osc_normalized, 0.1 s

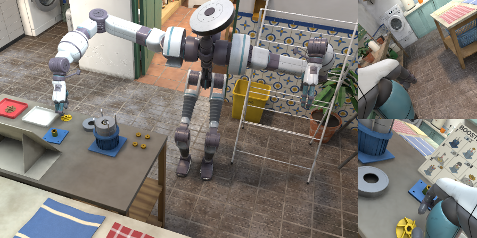R 549 -712 51, 0 0 -100, 99 15 0, 18, tips 24 32 133, 26 85 136, 9 54 93. L 416 527 258, 0 0 -100, -100 0 0, 119, tips 21 14 152, 30 -130 154, 6 -130 154. Base. Camera 1956 128 1253, -77 -11 -63, -17 98 4

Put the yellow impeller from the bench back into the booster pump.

[-0.001, -0.001, -0.002, 0.000, 0.000, 0.000, 0.70, 0.000, 0.000, 0.000, 0.000, 0.000, 0.000, 0.000, 0.000, 0.000, 0.000, 0.000, 0.000, 0.000, 0.000, 0.000, -1.00, 0.000, 0.000, 0.000, 0.000, 0.000, 0.000, 0.000, 0.000, 0.000, 0.000, 0.000, 0.000]
